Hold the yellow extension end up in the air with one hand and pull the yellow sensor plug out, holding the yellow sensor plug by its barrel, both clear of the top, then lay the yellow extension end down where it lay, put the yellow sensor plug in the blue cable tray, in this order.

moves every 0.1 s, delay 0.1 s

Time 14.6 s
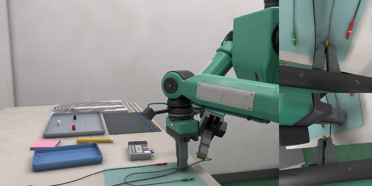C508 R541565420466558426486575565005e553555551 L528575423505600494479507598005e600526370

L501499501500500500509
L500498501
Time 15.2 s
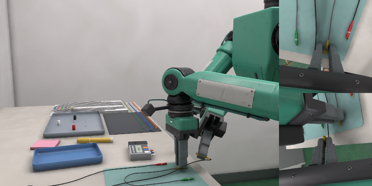C508 R541565420466558426486575565005e553555551 L527572422502600492479508597014e599525369

R497493503500501500500e489488500 L486463476492501513500
R493486504501502499500e481479501 L484460467491501515506
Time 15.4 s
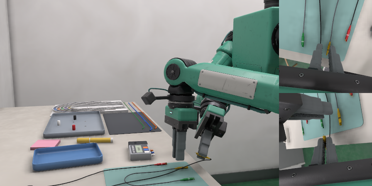C508 R541565420466558426486575565005e553555551 L524566420494599488479511597014e600522368

R487479506501503497500e482478499 L483462459491501515500
R481474508502504496500e481476500 L484466455492502515514
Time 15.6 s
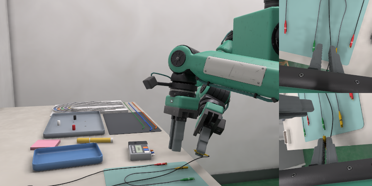C508 R539562420466559427487574566005e549551551 L521558412483597481478515597020e603517366

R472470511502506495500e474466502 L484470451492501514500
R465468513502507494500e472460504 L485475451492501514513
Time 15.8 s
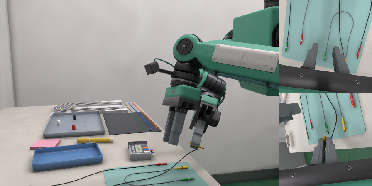C508 R535557422465561429491574567005e545546551 L517551403472593476478518596034e608510363

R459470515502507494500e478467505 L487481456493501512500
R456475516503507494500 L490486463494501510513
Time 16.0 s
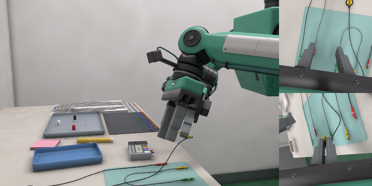C508 R528551424465563431498573568005e539538552 L513545392463588471477521595047e614504361

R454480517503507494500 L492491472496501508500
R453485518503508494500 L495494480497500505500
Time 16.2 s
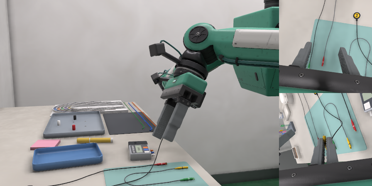C508 R518546427464567435505571570006e535533553 L511543383457584468476523594060e618500360

R452490518502508494500 L498496490498500503500
R451494518502508494500
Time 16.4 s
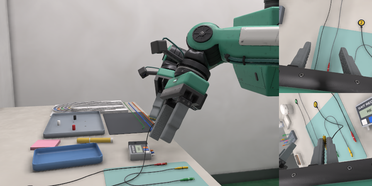C508 R508542431464570438512569571005e533529555 L509542379453582466475524594060e621497359

R451499519503508494500
R452503518503508494500
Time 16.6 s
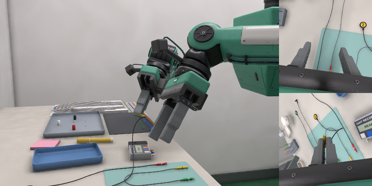C508 R497541434464573442520567571005e532526555 L509541378452581466475525594060e621497359

R453508518503508494500
R453512517503508494500
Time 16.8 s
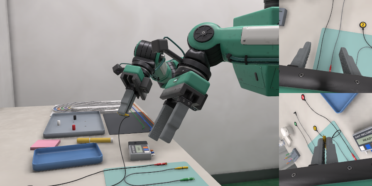C508 R486542438464576446527564572005e531524555 L509541378452581466475525594060e621497359

R455519517503508493500
R459524516503509493500
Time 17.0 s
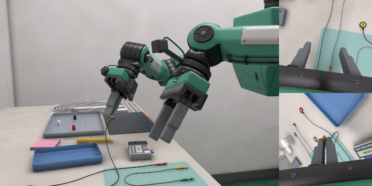C508 R476545442465579449534561571005e530521554 L509541378452581466475525594060e621497359

R468526513502509494500
R477525509502507495500
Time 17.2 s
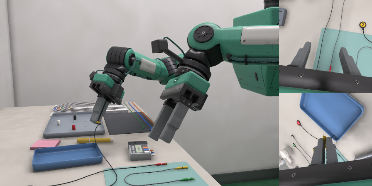C508 R466551445467582454542557570005e531519551 L509541378452581466475525594060e621497359

R486521506502506496500
R493516504502504497500
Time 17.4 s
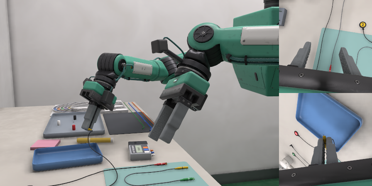C508 R460556447468584457549554569005e532518547 L509541378452581466475525594060e621497359

R498509503501502499500
hold
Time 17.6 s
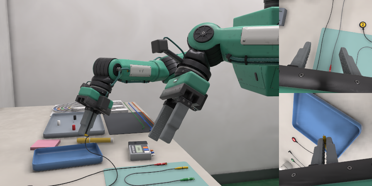C508 R458560447468586459552552568005e533518544 L509541378452581466475525594060e621497359

hold
hold
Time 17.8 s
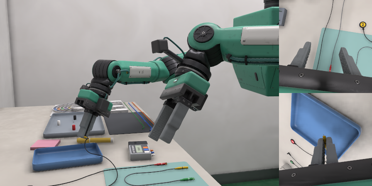C508 R458561448468586459553552568005e533518544 L509541378452581466475525594060e621497359

hold
hold
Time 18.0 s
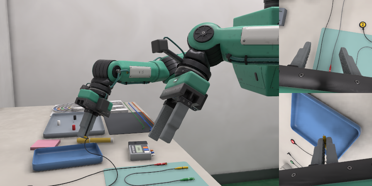C508 R458561448468586459553552568005e533518544 L509541378452581466475525594060e621497359

hold
R502498501
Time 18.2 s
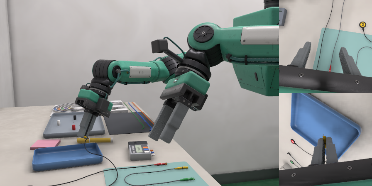C508 R458561447468586459552552568005e533518544 L509541378452581466475525594060e621497359

hold
R501498501
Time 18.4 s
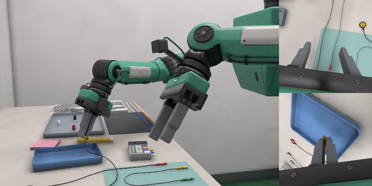C508 R458561447468586459552552568005e533518544 L509541378452581466475525594060e621497359

hold
hold
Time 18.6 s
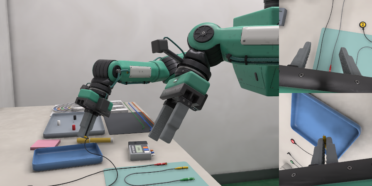C508 R458561447468586459553552568005e533518544 L509541378452581466475525594060e621497359

R501503501
R501509501
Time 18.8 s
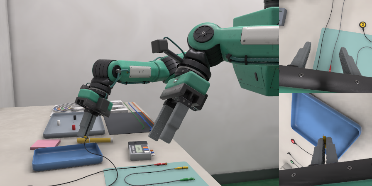C508 R458561447468586459552552568005e533518544 L509541378452581466475525594060e621497359

R501515501
R501518501
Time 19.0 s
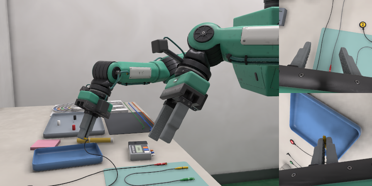C508 R458563447468586459553552568005e533518543 L509541378452581466475525594060e621497359

R501518501
R501515501
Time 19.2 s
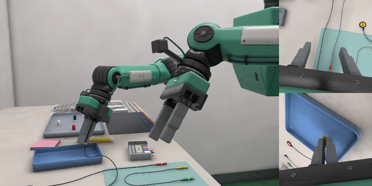C508 R458567447468586459553552568005e534520543 L509541378452581466475525594060e621497359

R502510501
R502507501
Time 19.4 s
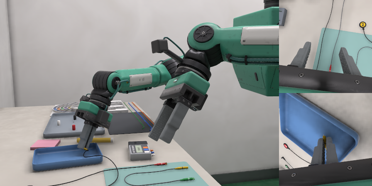C508 R458571447468586459553552568005e535521542 L509541378452581466475525594060e621497359

hold
hold
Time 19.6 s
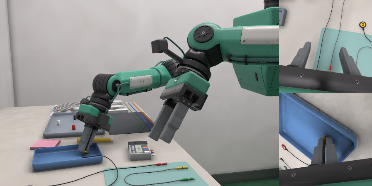C508 R458573447468586459552552568005e535521541 L509541378452581466475525594060e621497359

hold
R500499500500500499510
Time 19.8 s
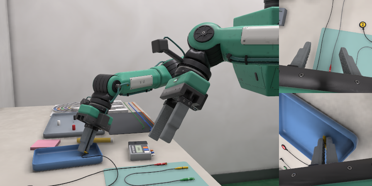C508 R458573447468585459552552567005e535521541 L509541378452581466475525594060e621497359

R500496499500500499509
R501491501
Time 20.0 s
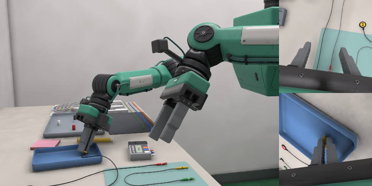C508 R458572446468586459553552568014e536521541 L509541378452581466475525594060e621497359

R503486504500500500505
R507478507
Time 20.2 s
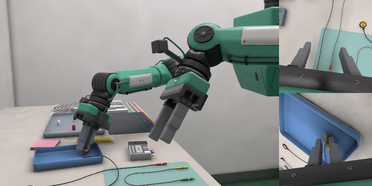C508 R458571447469586459553551568015e536520540 L509542377452581466475525594060e621497359

R511472509500500501511
R515467514
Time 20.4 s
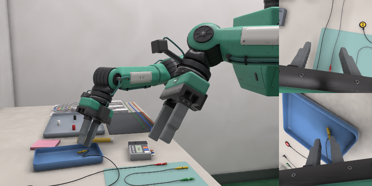C508 R459566448469586459553551568028e534520544 L509541378452581466475525594060e621497359

R520463517500500500510
R523463520
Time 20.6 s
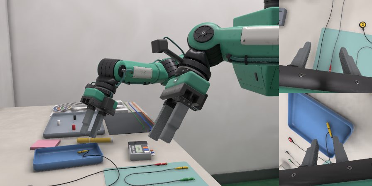C508 R463559451468586459553552568039e531521550 L509541378452581466475525594060e621497359

R524466520500500500510
R520473517
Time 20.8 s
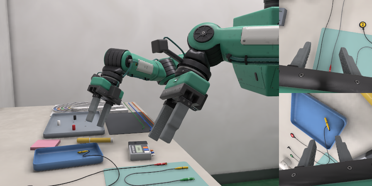C508 R468551455468586459553552567049e529521557 L509541378452581466475525594060e621497359

R515481513
R509490507
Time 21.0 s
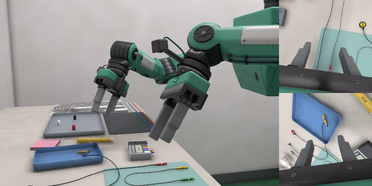C508 R472546458468585459553552567050e528521562 L509541378452581466475525594060e621497359

R503496503
hold
